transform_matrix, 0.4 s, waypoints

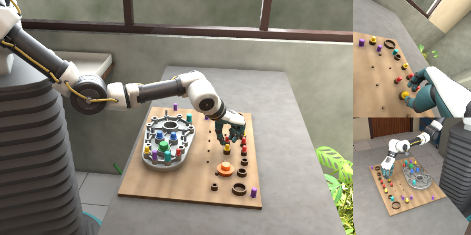R 645 -278 66, 5 1 -100, 97 22 5, 22, tips 15 28 124, 24 65 125, 7 65 126, -10 40 66, -21 39 59. Base. Camera 205 -1111 687, 26 82 -50, 95 -30 0
matrix: -0.217 0.975 0.054 0.645 0.976 0.217 0.006 -0.278 -0.006 0.054 -0.999 0.066; gripper: 0.022; thumb: 0.015 0.028 0.124; index: 0.024 0.065 0.125; middle: 0.007 0.065 0.126; ring: -0.010 0.040 0.066; little: -0.021 0.039 0.059
base: 0.000 0.000 0.000

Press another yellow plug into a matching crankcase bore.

matrix: -0.216 0.975 0.052 0.644 0.976 0.216 0.009 -0.278 -0.003 0.053 -0.999 0.055; little: -0.022 0.039 0.059
